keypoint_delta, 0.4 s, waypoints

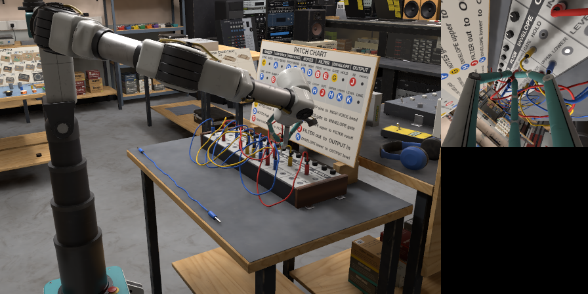R 194 472 1370, 0 78 63, -89 29 -36, 9, tips 0 -13 199, 6 4 198, -11 7 199. Base. Camera 607, -1 34 94, 100 2 0

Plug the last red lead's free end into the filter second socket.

R500502500493503497509497503t500504499i497498498m505497498 B501500500
